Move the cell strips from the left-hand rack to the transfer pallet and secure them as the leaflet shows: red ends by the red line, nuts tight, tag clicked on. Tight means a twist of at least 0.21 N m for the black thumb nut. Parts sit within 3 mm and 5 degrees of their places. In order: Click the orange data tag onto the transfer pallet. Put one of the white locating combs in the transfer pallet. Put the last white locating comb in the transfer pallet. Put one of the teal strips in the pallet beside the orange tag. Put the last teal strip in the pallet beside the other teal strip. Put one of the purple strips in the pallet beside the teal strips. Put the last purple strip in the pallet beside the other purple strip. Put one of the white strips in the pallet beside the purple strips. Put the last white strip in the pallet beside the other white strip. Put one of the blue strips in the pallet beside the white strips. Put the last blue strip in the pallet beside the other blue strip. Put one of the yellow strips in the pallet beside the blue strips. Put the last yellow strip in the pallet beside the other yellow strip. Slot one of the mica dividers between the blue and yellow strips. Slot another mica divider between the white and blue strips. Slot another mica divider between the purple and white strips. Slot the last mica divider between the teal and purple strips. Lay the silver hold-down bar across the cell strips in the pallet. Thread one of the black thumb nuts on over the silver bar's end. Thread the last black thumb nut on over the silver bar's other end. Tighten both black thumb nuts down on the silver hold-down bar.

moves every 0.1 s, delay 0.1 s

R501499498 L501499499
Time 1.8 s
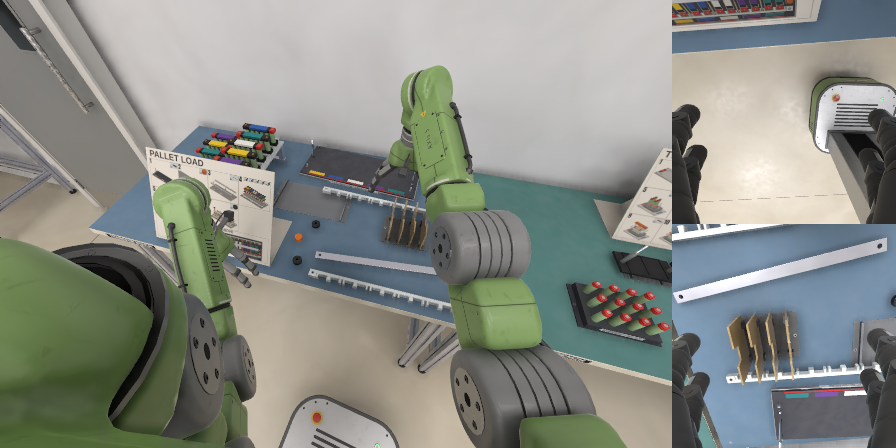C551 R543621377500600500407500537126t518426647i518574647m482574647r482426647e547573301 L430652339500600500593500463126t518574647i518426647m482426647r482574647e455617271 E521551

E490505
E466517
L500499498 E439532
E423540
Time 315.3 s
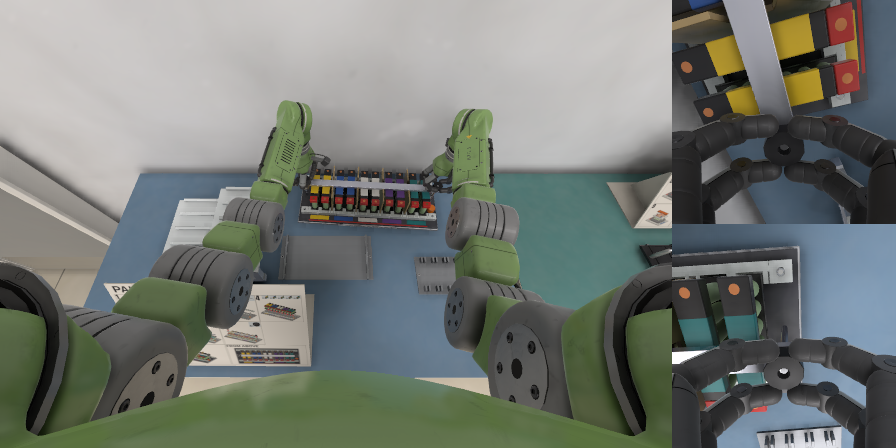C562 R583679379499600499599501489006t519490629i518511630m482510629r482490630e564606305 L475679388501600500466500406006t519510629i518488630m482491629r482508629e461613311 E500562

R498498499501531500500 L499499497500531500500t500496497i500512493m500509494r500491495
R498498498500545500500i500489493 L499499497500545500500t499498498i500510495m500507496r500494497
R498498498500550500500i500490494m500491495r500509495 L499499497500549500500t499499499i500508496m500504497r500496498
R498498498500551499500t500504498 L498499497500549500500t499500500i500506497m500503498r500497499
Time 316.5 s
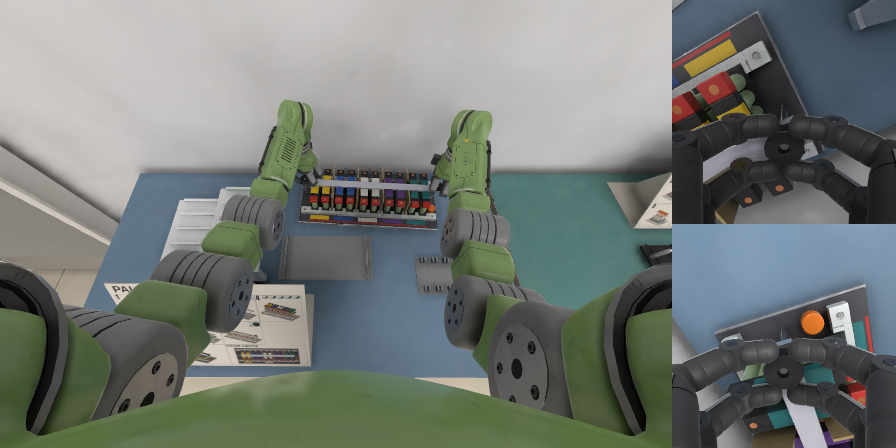C562 R583679380500600501456501410006t519489629i518511630m482509629r482490630e563613303 L475679388500600499421501561005t519510630i518489631m482491630r482507629e461611312 E500562

R498498498500519500500 L497499497501519500500
Lt500499500i500505497r500498499
Lm500503499
Lt500498499m500503498r500497498
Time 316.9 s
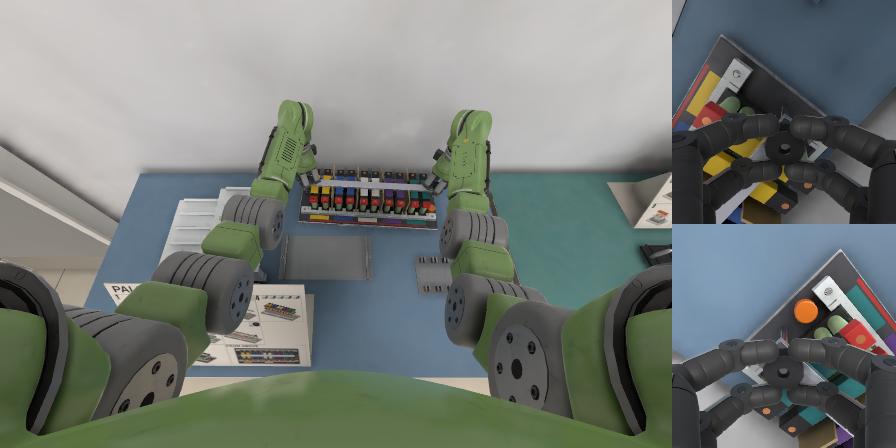C562 R583679380500600501426500432006t519489629i518511630m482509629r482490630e563614304 L475679388500600499446500584006t519511630i518489631m482491630r482508630e461611311 E500562

R498498498500504499500
R498498498500511499500
R498498498500516500500
R498498498500518500500
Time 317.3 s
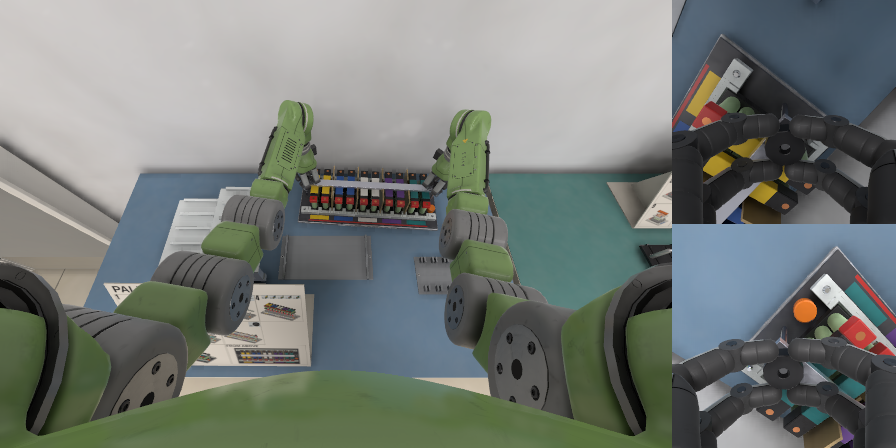C562 R583679380501600501421501438006t519489629i518511630m482509629r482490630e563614304 L475679388500600499446500584006t519511630i518489631m482492630r482509629e461611311 E500562

R498498498500519500500
R498498498500519500500
R498498498500519500500
R498498498500519500500
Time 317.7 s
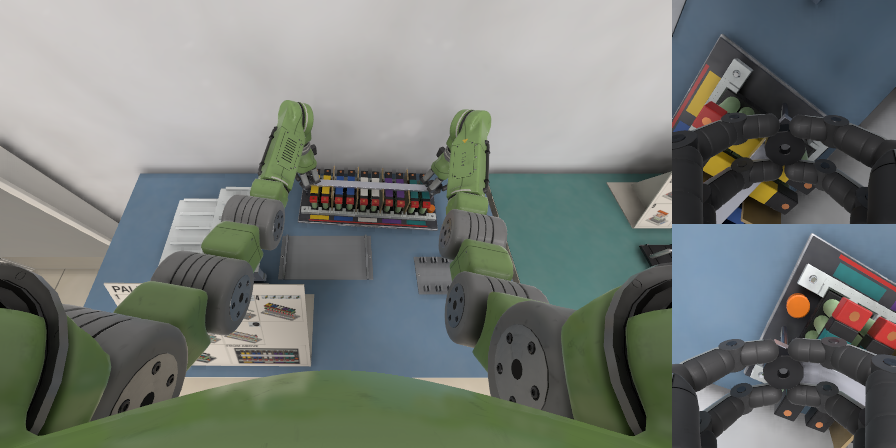C562 R583679380500600501407501463006t519489629i518511630m482509629r482490630e563614304 L475679388499600499446500584006t519511630i518489631m482492630r482509629e461611311 E500562

R498498498500519500500
R498498498500519500500
R498498498500519500500
R498498498500519500500
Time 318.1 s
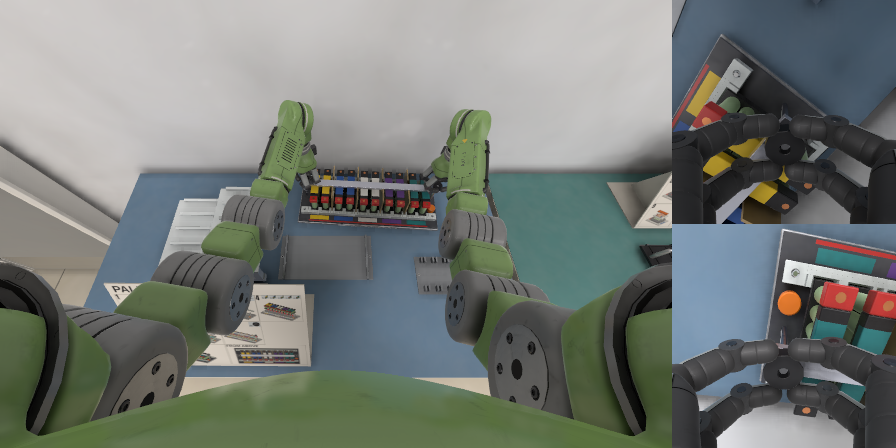C562 R583679380500600500400500491006t519489629i518511630m482509629r482490630e563615304 L475679388499600499446500584006t519511630i518489631m482492630r482509629e461611311 E500562

R498498497500519499500
R498498497500519499500
R498498498500519500500
R498498498500519500500 Li500506496m500503498
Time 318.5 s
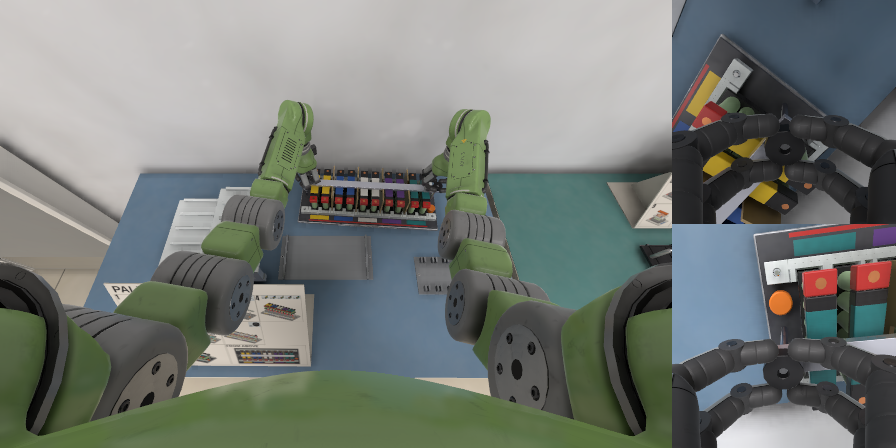C562 R583679380501600500402501520006t519489629i518511630m482509629r482490630e563615304 L475679388500600499446500584006t519511630i518489631m482492630r482508629e461611311 E500562

R498498497500519500500
R498498497500519500500 Lr500496498
R498498497500519500500 Lm500504498
R497498497500519500500
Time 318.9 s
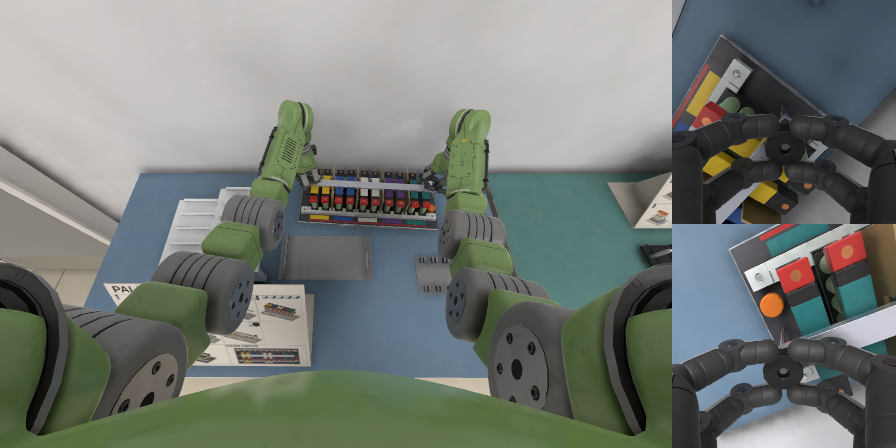C562 R583679380501600500412501547006t519489629i518511630m482509629r482490630e563615304 L475679388500600499446500584006t519511630i518489631m482492629r482508629e461611311 E500562

R497498497500519500500 Li500507496
R497498497500519500500
R497498498500519500500t500506497i500489494m500491496r500510495
R497498498500519500500
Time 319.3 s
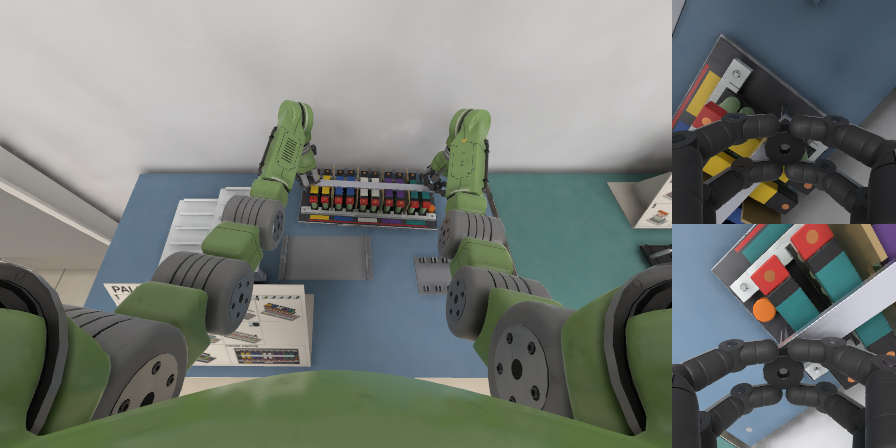C562 R583679380501600499429501570006t519489629i518511630m482508629r482491630e563615304 L475679388499600499446500584006t519511630i518489631m482492630r482509629e461611311 E500562

R497498497501519500500
R497498497501519500500t500505498m500494497r500509496
R497498497500519500500i500491495m500495497r500508496
R497498498500520500500t499503498i500492495m500496498r500507497
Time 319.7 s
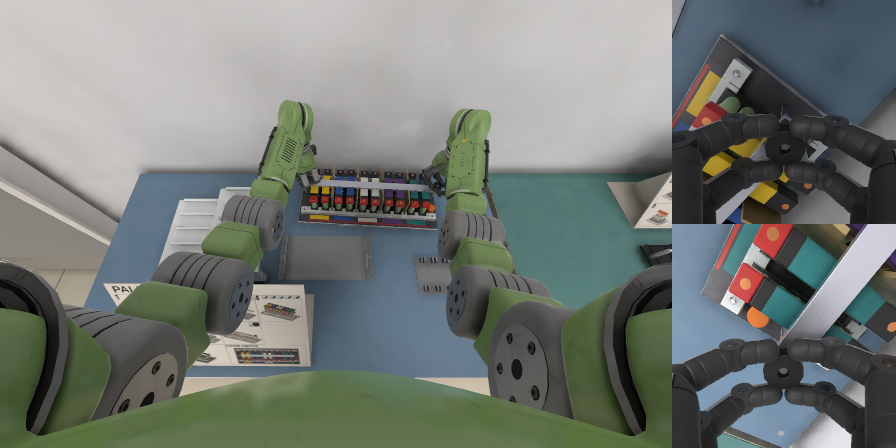C562 R583679380501600500451501587005t519490629i518511631m482508629r482491630e563616304 L475679388499600499446500584006t519511630i518489631m482492630r482509629e461611311 E500562

R497498498500520500500i500493496m500497498r500506497
R497498498500519500500t500502499i500494497m500498499r500505498
R497498498500519500500r500504498
R497498498500520500500i500495497
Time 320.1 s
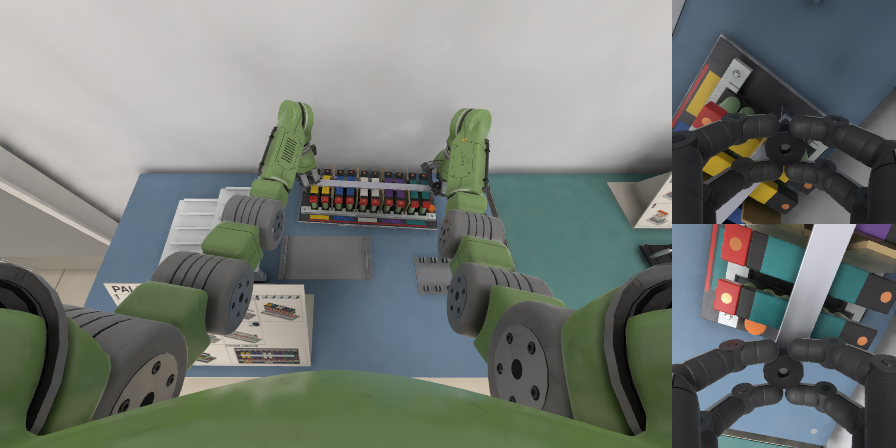C562 R583679380500600499477501597005t519489630i518511631m482508629r482491630e563616305 L475679388499600499446500584006t519511630i518489631m482492630r482509629e461611311 E500562

R497498498500518499500
R497498498500512499500m500499499
R497498498501508500500m500499500r500503499
R497498498501508500500
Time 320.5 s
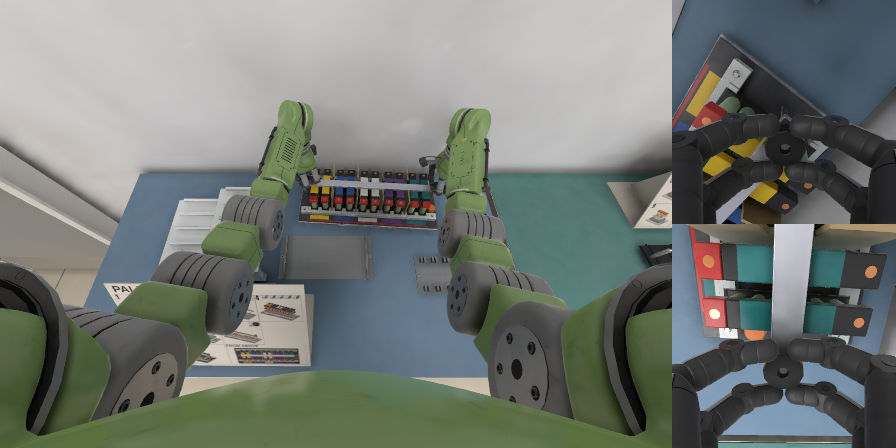C562 R583679380501600499500501600005t519489630i518511631m482508630r482491630e563616305 L475679388499600499446500584006t519511630i518489631m482492630r482509629e461611311 E500562

R497498498500508500500
R497498498500508500500
R497498498500508500500
R497498498500508500500
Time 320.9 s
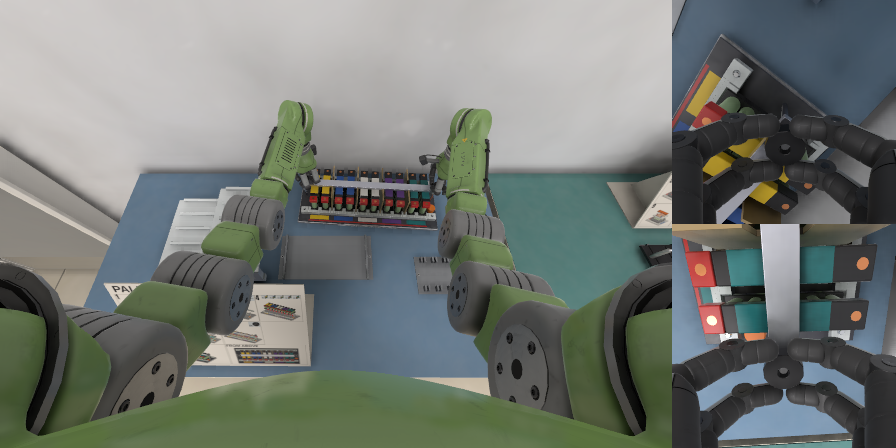C562 R583679380500600499510501600005t519489630i518511631m482509630r482491630e563616305 L475679388499600499446500584006t519511630i518489631m482492630r482509629e461611311 E500562

R497498498500508500500i500496497
R497498498500508499500
R497498498500508499500r500502499
R497498498500508500500
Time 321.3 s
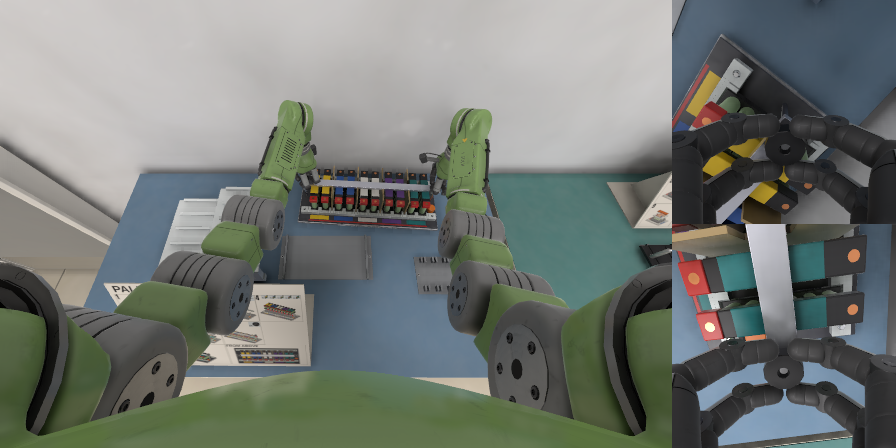C562 R583679380500600499519501598005t519489630i518511631m482509630r482491630e563616305 L475679388499600499446500584006t519511630i518489631m482492630r482509629e461611311 E500562

R497498498500508500500
R497498498500509500500
R497498498500509500500
R497498498500508500500
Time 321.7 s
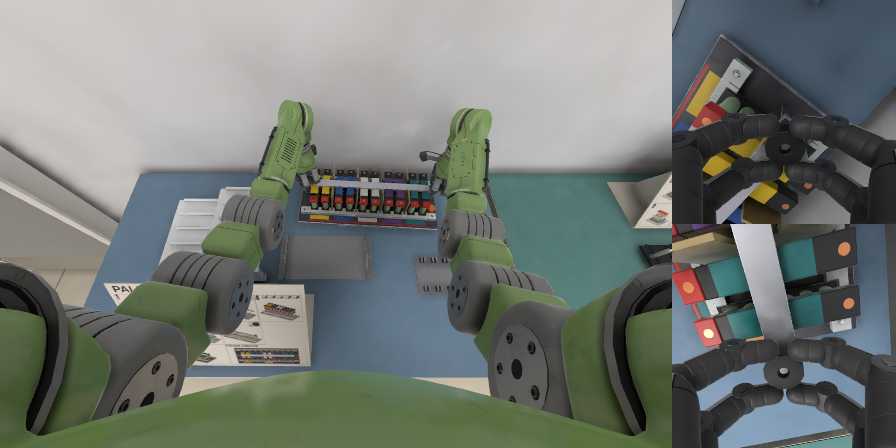C562 R583679380500600499528501596005t519489630i518511631m482509630r482492630e563616305 L475679388499600499446500584006t519511630i518489631m482492630r482509629e461611311 E500562

R498498498500498500500 L498499498
hold
hold
hold
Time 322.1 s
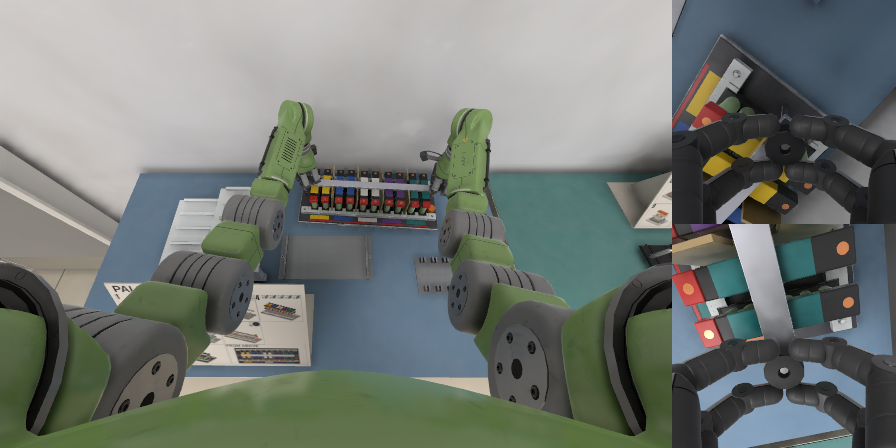C562 R583679380499600499528502596005t519490629i518511631m482509630r482491630e563616305 L475679388499600499446500584006t519511630i518489631m482492630r482509629e461611312 E500562

hold
L498499498500508500500
L498499498500516500500
L498499498500519500500
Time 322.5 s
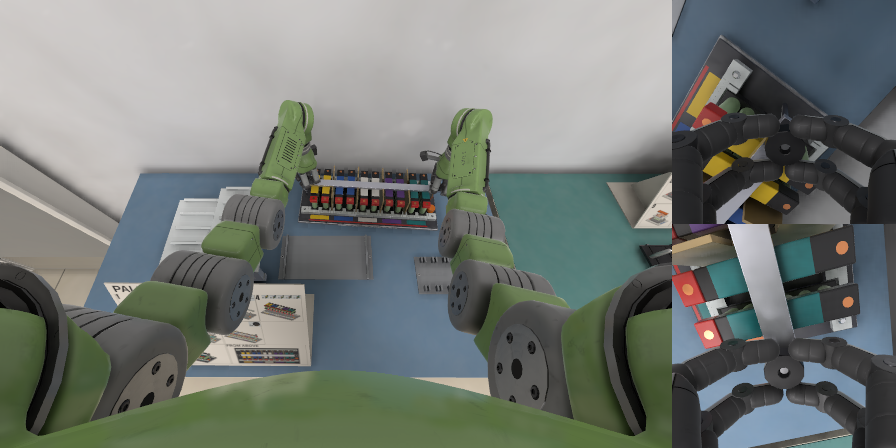C562 R583679380499600498529502596005t519490629i518511631m482509630r482491630e564616305 L476679388499600499450500587006t519511629i518489631m482492629r482509629e461610312 E500562

L498499498500520499500
L498498498500520499500t500498499i500507497r500495498
L498498498501520500500
L498498498501520500500t499499500m500502499r500495499
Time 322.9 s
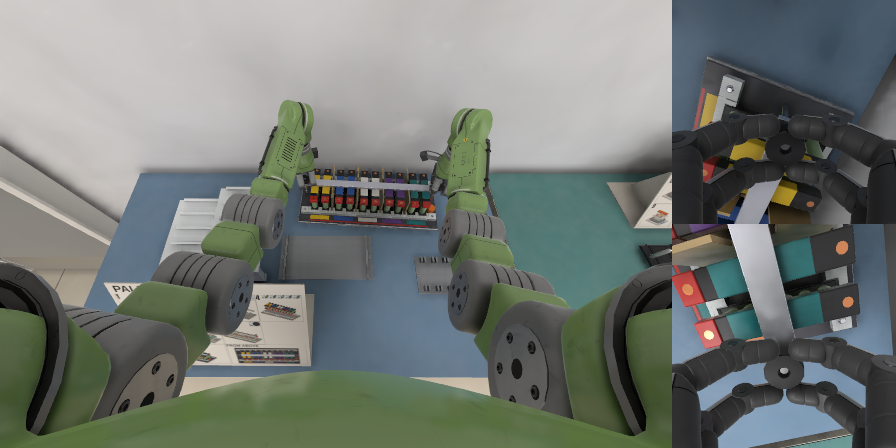C562 R583679380499600498529502596005t519490629i518511631m482509630r482491630e564616305 L476679388500600499477501597005t519510629i518489631m482493629r482509630e461610312 E500562

L498498498500519500500i500506498r500496499
L498499498500519500500i500505498m500500499
L498499498500520500500i500504498m500499500r500497499
L498499498500520499500t499500500i500503498r500498499
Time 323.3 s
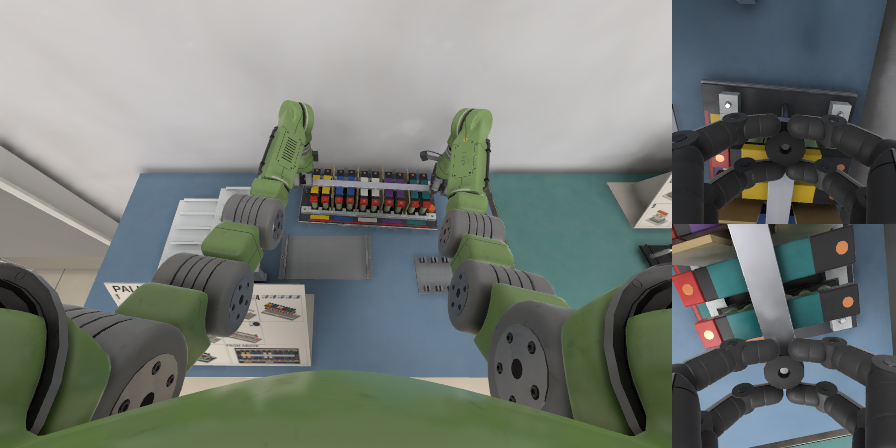C562 R583679380499600498529502596005t519490629i518511631m482509630r482491630e564616305 L475679388499600500505500600004t519510630i518490631m482494630r482509630e461610311 E500562

L499499498500519499500i500503499r500498500
L499499498500515500500t500501501
L499499498500510500500i500503499r500499500
L499499498500507500500m500498501
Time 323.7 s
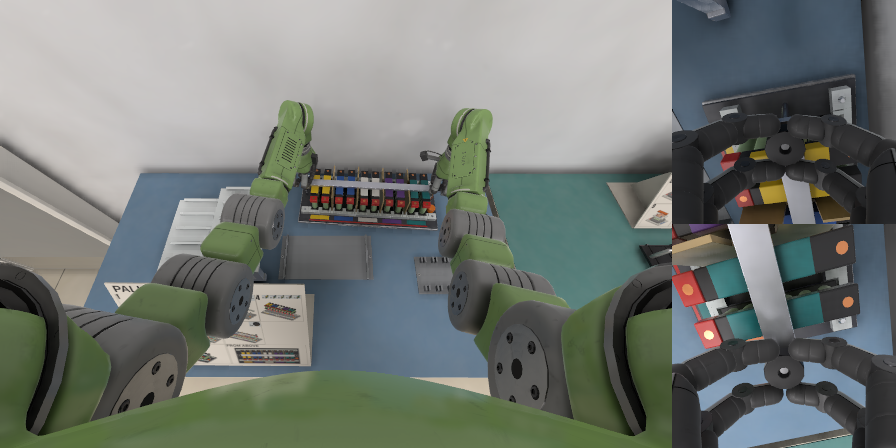C562 R583679380500600498529502596005t519490629i518511631m482509630r482491630e564616305 L476679388499600500528501596004t519509630i518489631m482494630r482509630e462610312 E500562

L499499498500507500500
L499499498501507500500i500503499
L499499498501508499500
L499499498500512499500
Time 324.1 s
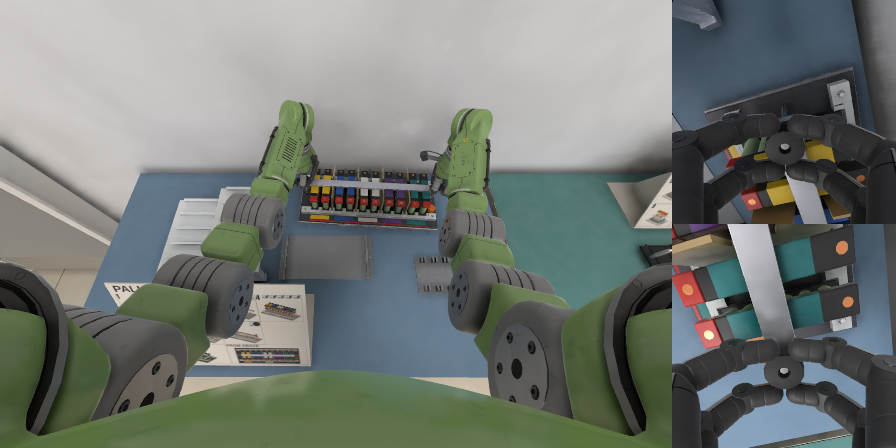C562 R583679380499600498529502596005t519490629i518511631m482509630r482491630e564616305 L476679388499600500539500592005t519510630i518489632m482494630r482510631e462610311 E500562

L499499498500517500500
L499499498500519500500
L499499498500520500500m500498501
L499499498500520500500
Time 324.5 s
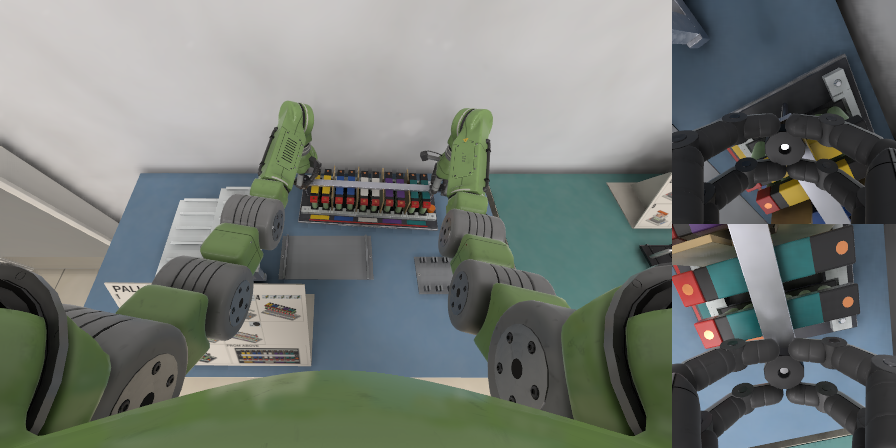C562 R583679380499600498529502596005t519490629i518511631m482509630r482491630e564616305 L476679388499600500558500581003t519508630i518489632m482495629r482510631e462610311 E500562

L499499498500519500500
L499498499500515499500
L499498499500510499500
L499498498500507500500t499503501
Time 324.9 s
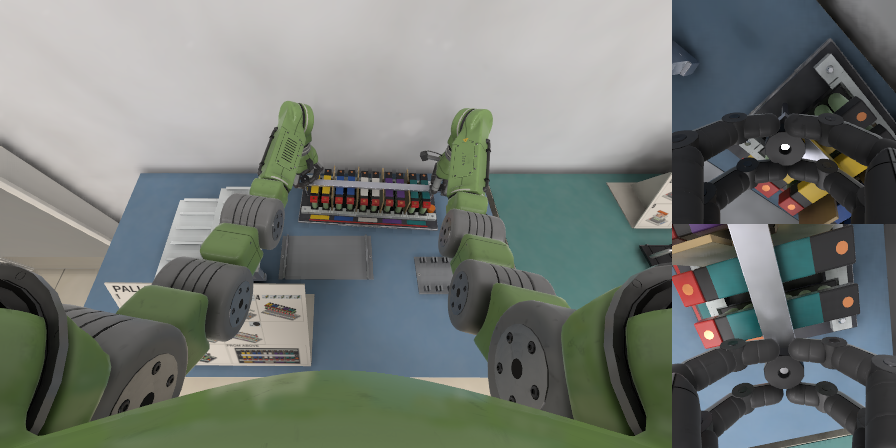C562 R583679380499600498529502596005t519490629i518511631m482509630r482491630e564616305 L476679388499600500577500564002t520507629i518489632m482496629r482510631e462609311 E500562

L499498498500507500500
L499498499500508500500
L499498499500508500500
L499498498500507500500
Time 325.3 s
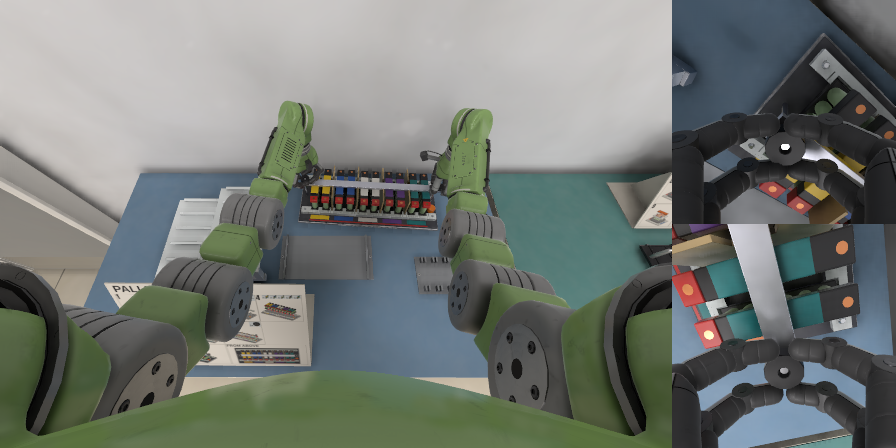C562 R583679380499600498529502596005t519490629i518511631m482509630r482491630e564616305 L476679388499600500583501556002t520507629i518489632m482496629r482510631e462609311 E500562

L499498498500507499500
L499498499500508499500
L499498498500508500500
L499498498500508500500
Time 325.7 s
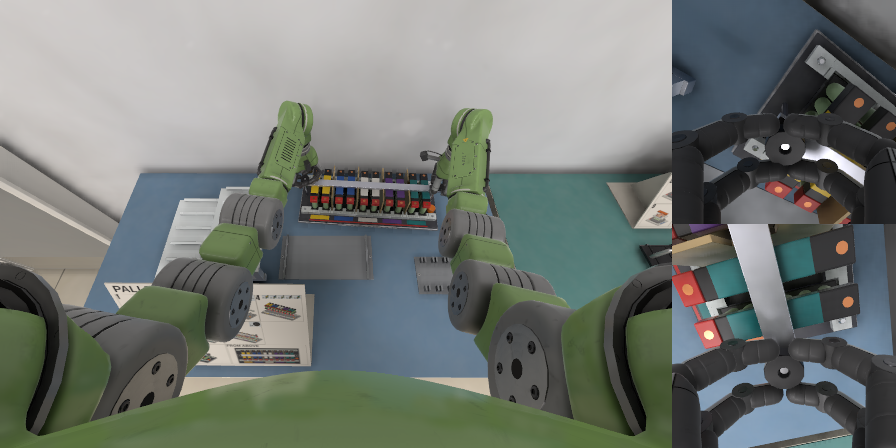C562 R583679380500600498529502596005t519490629i518511631m482509630r482491630e564616305 L476679388500600500588500548002t520507629i518489632m482496629r482510631e462609311 E500562

L499498499500509500500
L499498498500513500500
L499498498500517500500
L500498499500515500500
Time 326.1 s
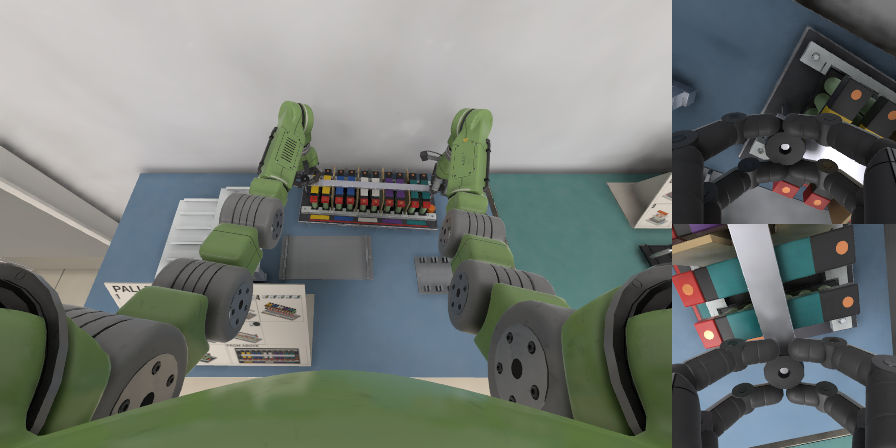C562 R583679380499600498529502596005t519490629i518511631m482509630r482491630e564616305 L475679388499600500593501536002t520506629i518489632m482497629r482510631e462609311 E500562

L500498499500510499500
L499498498500508499500
L499498498500508500500
L500498498500508500500
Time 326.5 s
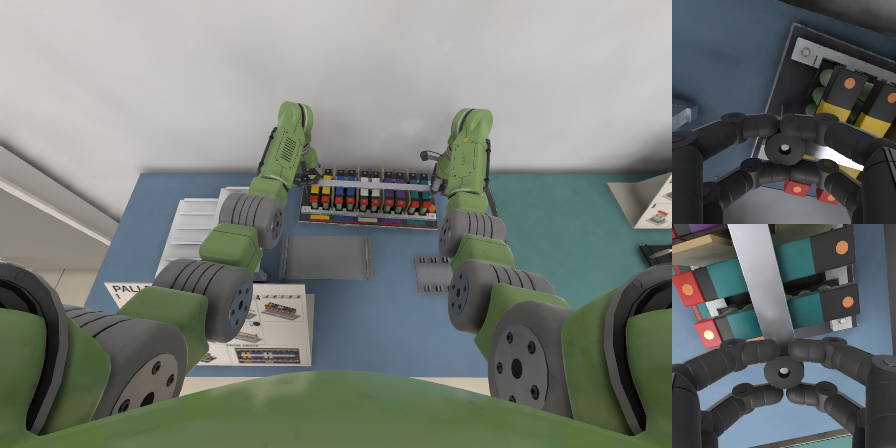C562 R583679380500600498529502596005t519490629i518511631m482509630r482491630e564616305 L476680388500600500598500521000t520504629i518488632m482499628r482511631e462609311 E500562

L500497498500508500500
L499497498500508500500
L500497498500507500500t499506502i500502498m500491502r500498499
L500497498500507499500
